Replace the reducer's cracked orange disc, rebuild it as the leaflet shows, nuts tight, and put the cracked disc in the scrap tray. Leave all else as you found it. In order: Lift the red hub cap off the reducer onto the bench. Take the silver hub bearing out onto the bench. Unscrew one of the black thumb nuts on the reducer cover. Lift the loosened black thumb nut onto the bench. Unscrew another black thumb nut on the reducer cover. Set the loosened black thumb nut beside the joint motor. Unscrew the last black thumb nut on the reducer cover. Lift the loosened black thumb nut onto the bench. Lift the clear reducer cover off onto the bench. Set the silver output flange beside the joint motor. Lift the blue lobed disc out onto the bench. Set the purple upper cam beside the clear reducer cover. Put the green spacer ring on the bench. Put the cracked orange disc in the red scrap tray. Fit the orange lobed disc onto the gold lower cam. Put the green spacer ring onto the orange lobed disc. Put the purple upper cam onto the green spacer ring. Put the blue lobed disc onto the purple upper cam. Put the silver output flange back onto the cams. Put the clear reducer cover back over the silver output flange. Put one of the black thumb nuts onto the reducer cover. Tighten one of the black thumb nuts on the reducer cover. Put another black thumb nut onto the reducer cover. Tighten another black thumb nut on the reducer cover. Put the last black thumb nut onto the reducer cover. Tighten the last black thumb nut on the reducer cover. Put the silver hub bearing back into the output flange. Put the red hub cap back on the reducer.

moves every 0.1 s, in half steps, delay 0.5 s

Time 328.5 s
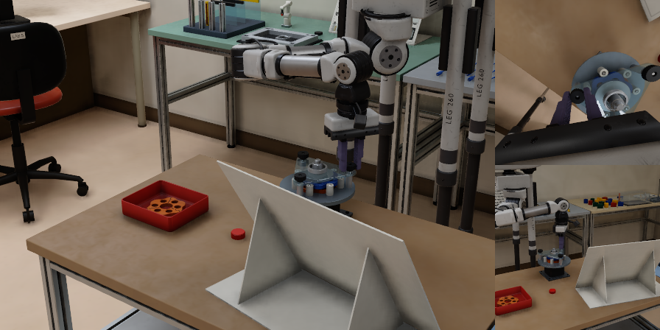C524 R558672634500600499404500471024e504629705

R500500500501626502500e500486500
R500500500501628502500
R500500500501628502500
R500500500501628502500
R500500500500628500500
R500500500500628500500e501484502
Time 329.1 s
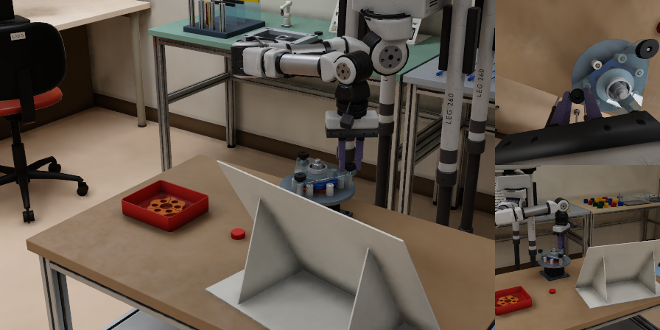C524 R558672634500600499401501514024e504628705

R500502500502628499500
R500502500502628499500
R500502500502628499500
R500502500502626499500e503480501
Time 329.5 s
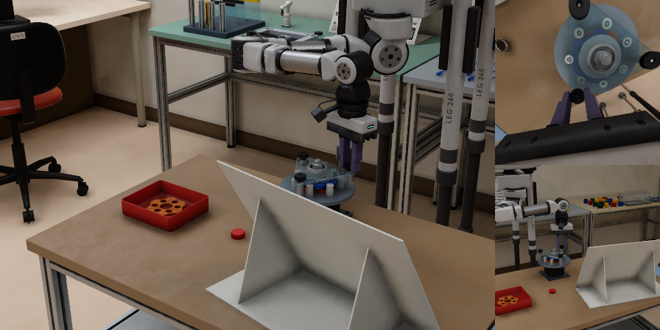C524 R558672634500600499449501586024e504625706

R500502500502628499500
R500502500502628499500
R500502500502628499500e502480503
R500502500502628499500
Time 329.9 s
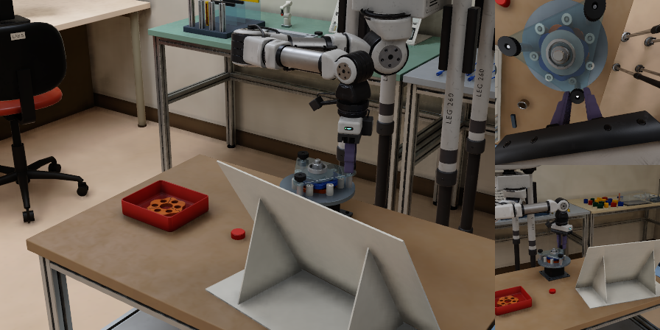C524 R558672634500600499536501593024e504621706

R500502500500628500500
R500502500500628500500
R500502500500628500500e503476505
R500502500500628500500
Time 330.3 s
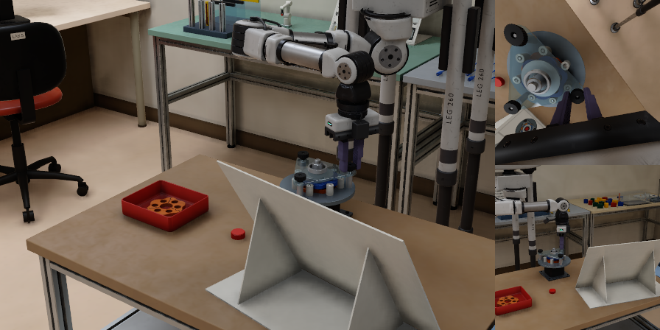C524 R558672634499600499595501531024e504616707

R500502500500626500500
R500502500500626500500
R500502500500628500500e508470504
R500502500500620500500
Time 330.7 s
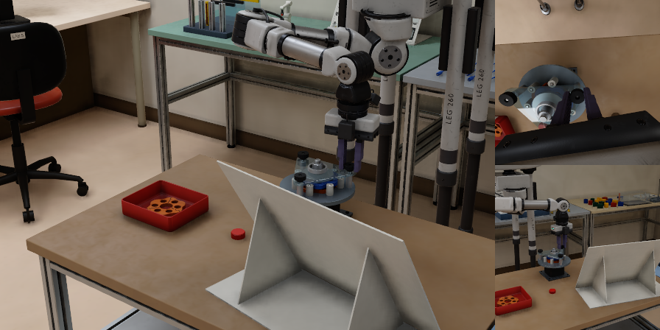C524 R558672634499600500583500444024e505610707

R500502500500578500500
R500502500500532500500
hold
hold
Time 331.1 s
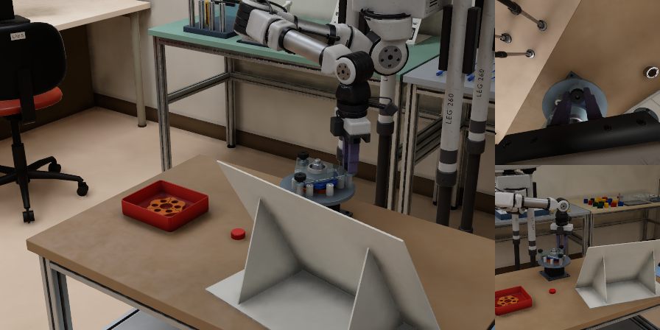C524 R558672634500600500509500400024e507604708

R500502500500498500510
R500502500500498500509
hold
hold
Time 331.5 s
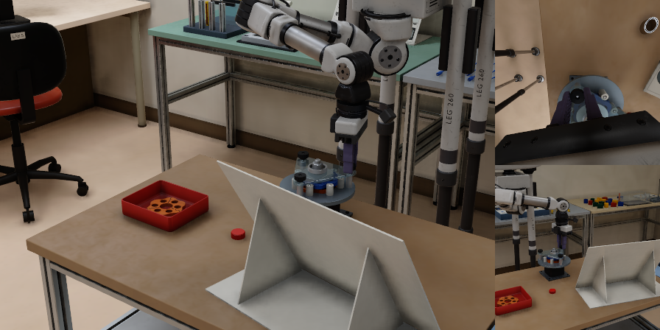C524 R558672634500600499463499407024e508600708

R500498500500492500500
R500498500500450500500
R500500500500404500500
R500500500500378500500
R500500500500374500500
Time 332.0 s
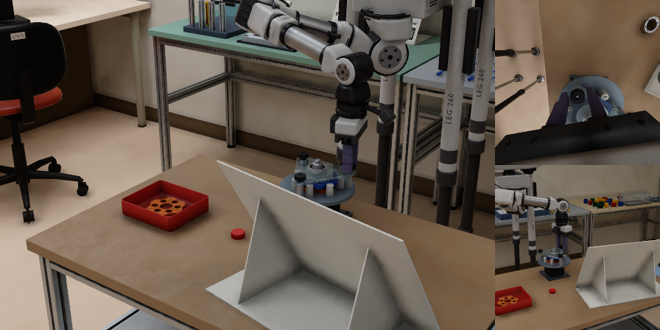C524 R558673634500600499464499407034e508600708

R500500500500372500500
R500500500500372500500
R500500500500372500500e491538497
R500500500500372500500
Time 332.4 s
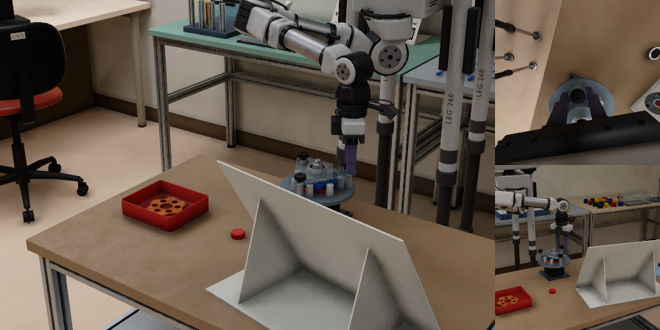C524 R558673634500600500507500400033e507602708

R500502500500372500500
R500502500500372500500
R500500500499372498500
R500500500500374500500
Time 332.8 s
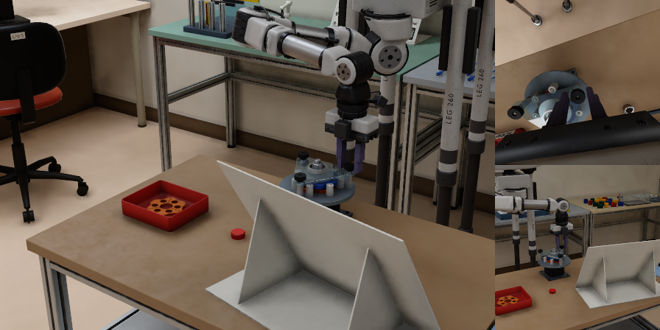C524 R558673634500600500582500443033e506609707

R499500498500374500500
R502500499500372500500
R500500500500372500500
R500500500500372500500
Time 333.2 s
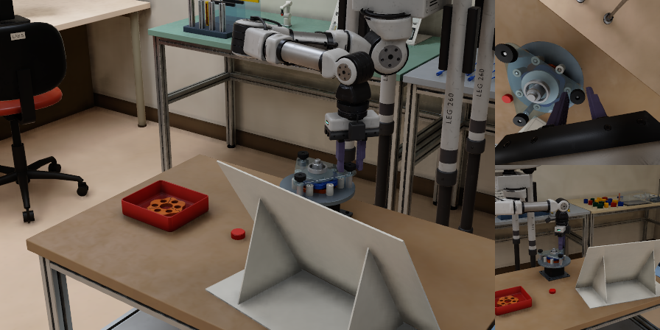C524 R558673634500600500596501529033e504615706

R500500500500372500500
R500500500500372500500
R500500500500372500500
R500500500500374500500e501522494
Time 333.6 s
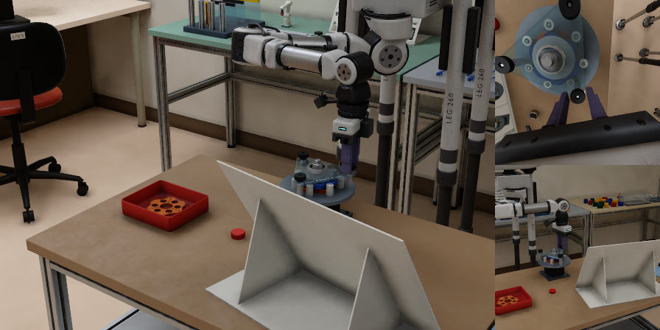C524 R558673634500600499537501593033e504620706

R500500500500374500500
R500500500500372500500
R500500500500372500500
R500500500500380500467
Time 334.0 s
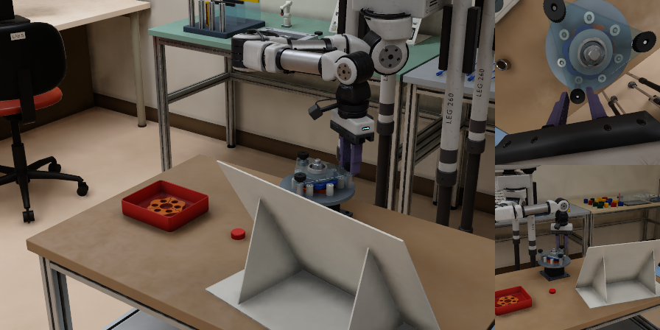C524 R558673634500600499451501587033e504624706

R500500500500422500500
R500500500500468500500
hold
hold
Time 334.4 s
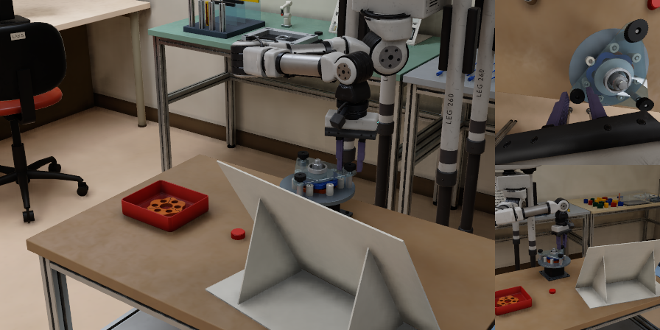C524 R558673634500600499401500516033e504628705

hold
hold
hold
R500500500500550500500
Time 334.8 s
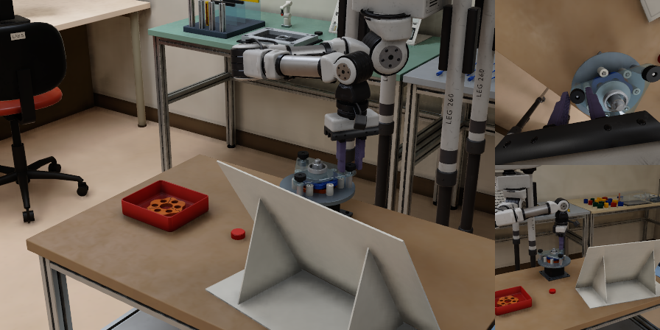C524 R558673634500600499404500470025e504629705

R500500500500600500500e502490499
R500500500500626500500
R500500500500626500500
R500500500500628500500
R500500500500628500500e502490499
R500500500500628500500
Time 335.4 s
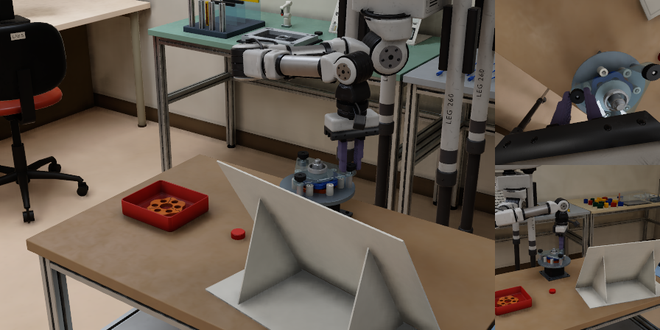C524 R558673634500600499402500481024e504629705

R500500500500628500500
R500500500502628499500
R500500500502628499500
R500500500500628500500
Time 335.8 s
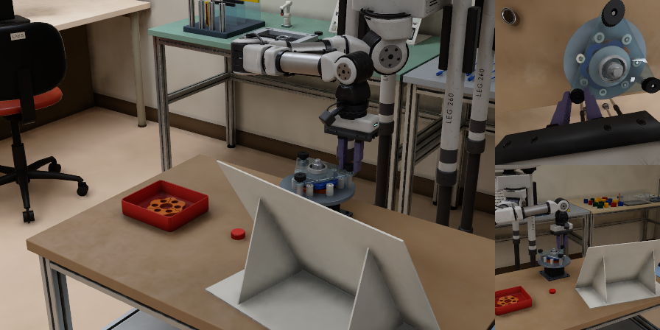C524 R558673634500600499423501564024e504626705

R500500500500628500500
R500500500500628500500e503482501
R500500500500628500500
R500500500500628500500
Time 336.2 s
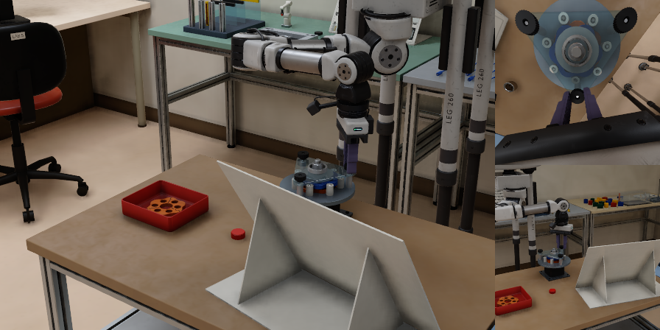C524 R558673634500600499503501600024e504623706

R500500500500628500500
R500500500500626500500
R500502500500626500500e504478502
R500502500500628500500
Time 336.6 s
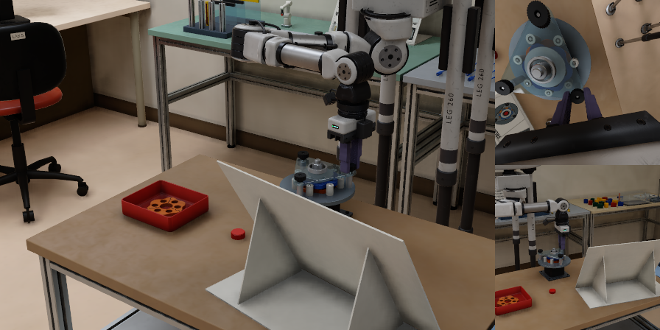C524 R558673634499600499580501560024e504618706

R500502500500628500500
R500502500500628500500
R500502500500628500500
R500502500500628500500e508472502
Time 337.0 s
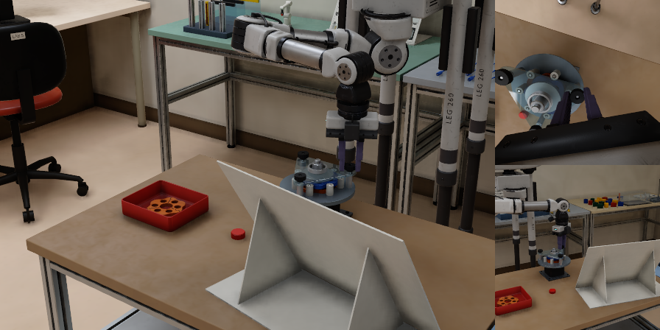C524 R558673634499600499597501475024e505612707

R500502500500620500500
R500502500500578500500
R500500500500532500500
hold
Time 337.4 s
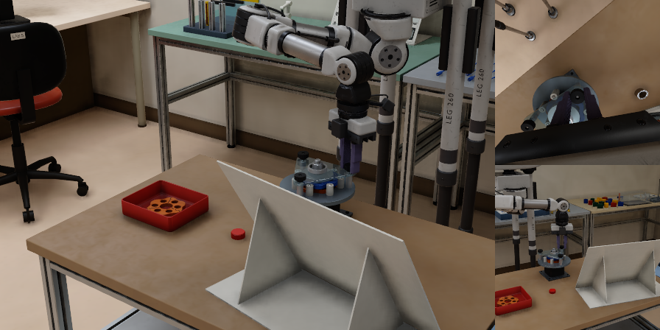C524 R558673634499600500541500409024e506607707

hold
R500500500500500500510
R500500500500500500508
hold
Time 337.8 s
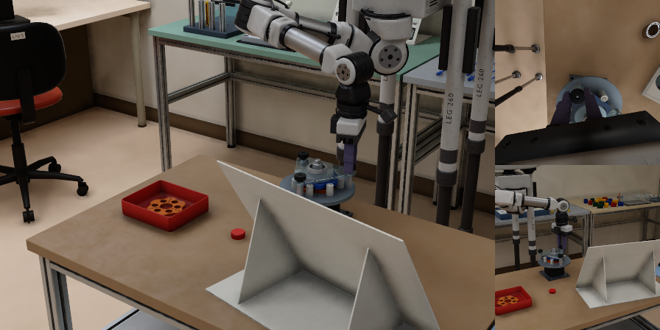C524 R558673634500600500466500406024e508601708

hold
R500500500500490500500
R500500500500450500500
R500500500499404498500
R500500500500378500500
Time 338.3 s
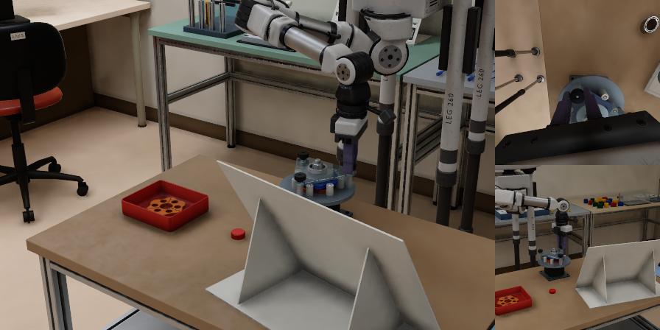C524 R558673634500600500463500407028e508601708

R500502500500372500500
R500500500500372500500
R500500500500372500500
R500500500498372501500e492536498
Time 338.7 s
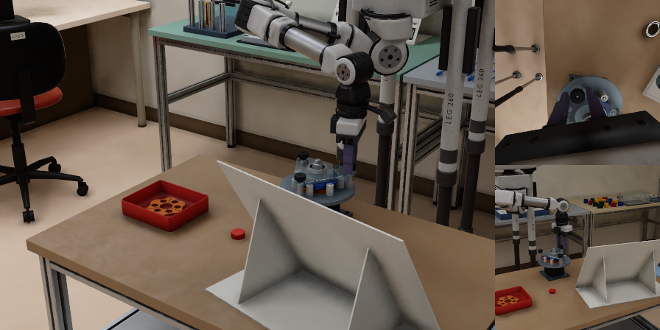C524 R558673634500600500476500403032e508602708

R500500500500372500500
R500500500500374500500
R500502500500374500500
R500500500500372500500
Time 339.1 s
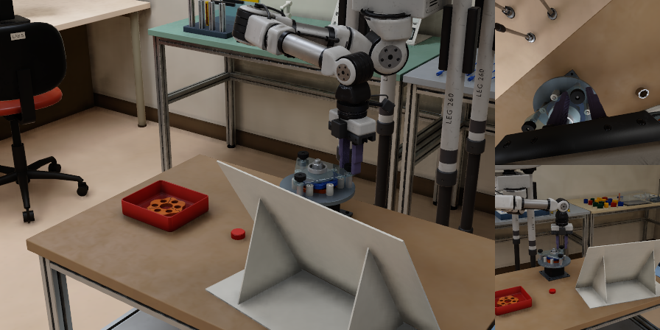C524 R558673634500600500559500419032e506608707

R500500500500372500500
R499500498500372500500
R500502500500372500500
R500500500500372500500
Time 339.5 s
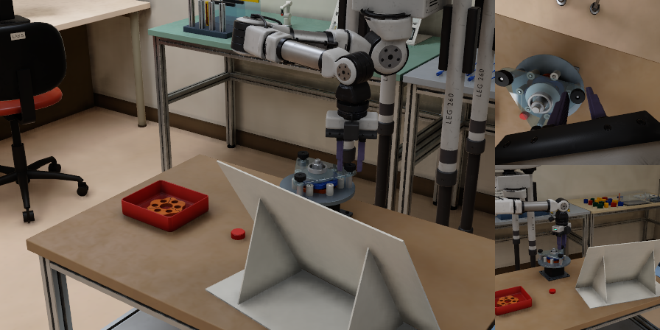C524 R558673634500600500600500495032e505615707

R500500500500374500500
R500500500500374500500
R500500500500372500500
R500500500500372500500e501522494
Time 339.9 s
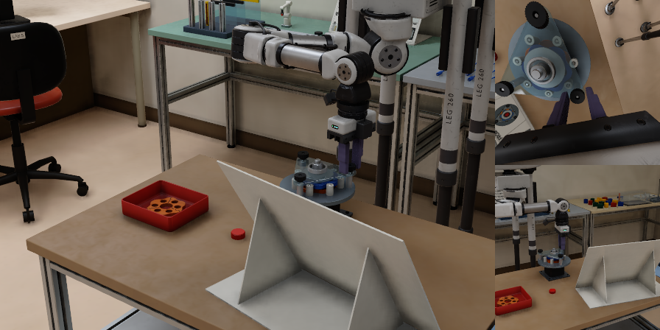C524 R558673634499600499566501575032e504619706

R500500500500372500500
R502500499500372500500
R500500500500372500500
R500500500500372500500
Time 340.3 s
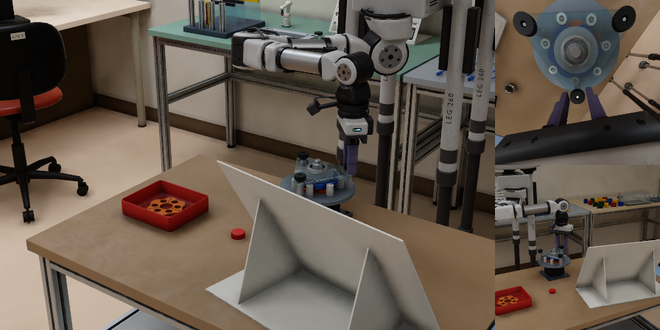C524 R558673634500600499483501599032e504623706

R500500500500382500468
R500500500500422500500
hold
hold
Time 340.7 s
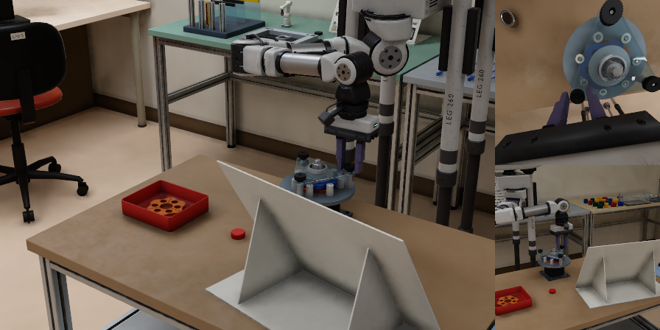C524 R558673634500600499412500548032e504627705

hold
hold
hold
hold
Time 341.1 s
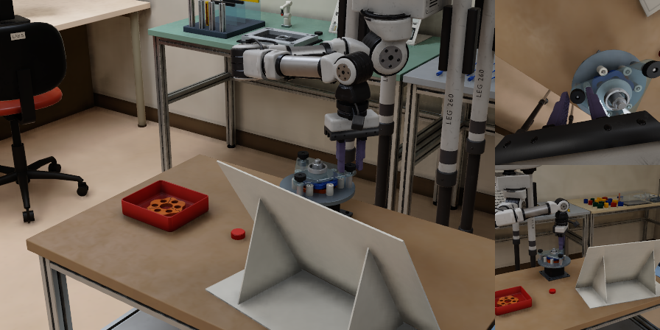C524 R558673634500600499404500473032e504629705

R500500500500544500500
R500500500501588502500e501456504
R500500500501612502500
R500500500500614500500
R500500500500614500500
R500500500500614500500
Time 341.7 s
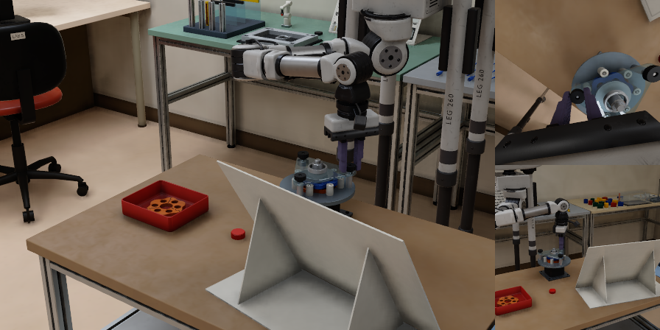C524 R558673634500600499404500471024e504630705

R500500500500614500500
R500500500500614500500
R500500500500612500500
R500500500502614499500
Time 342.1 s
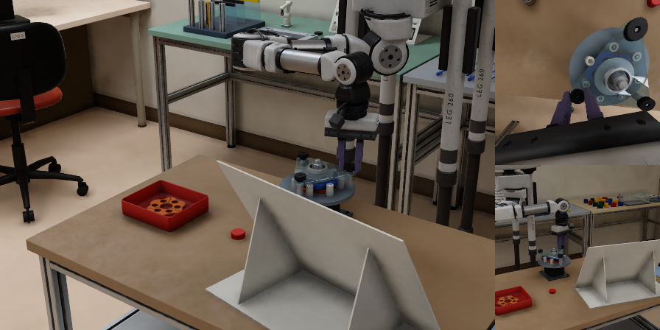C524 R558673634500600499408501539024e504623706

R500502500502614499500
R500502500500614500500
R500502500500614500500
R500502500500614500500
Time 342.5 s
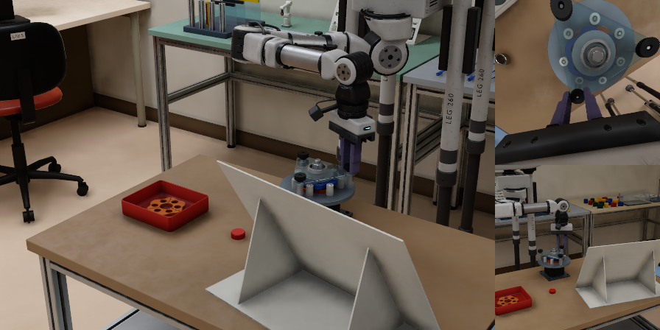C524 R558673634500600499463501593024e504618707

R500502500500614500500e502496499
R500502500500614500500
R500502500500614500500
R500502500502608499500
